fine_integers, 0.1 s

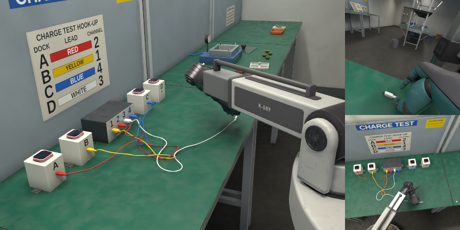R 280 -551 46, -15 -41 -90, -96 28 3, 8, tips 15 29 122, 15 66 123, 6 37 87, -9 31 78, -18 32 70. Base. Camera 304 737 590, 15 -90 -40, -99 -15 -3
28011,-55145,4646,16592,-21887,3381,773,1506,2886,12218,1544,6634,12266,643,3683,8695,-859,3108,7810,-1815,3205,7004,0,0,0

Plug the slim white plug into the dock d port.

27814,-55899,3734,16947,-21522,3435,729,1532,2932,12237,1558,6665,12271,644,3688,8692,-910,3119,7688,-1730,3190,6969,1,7,0
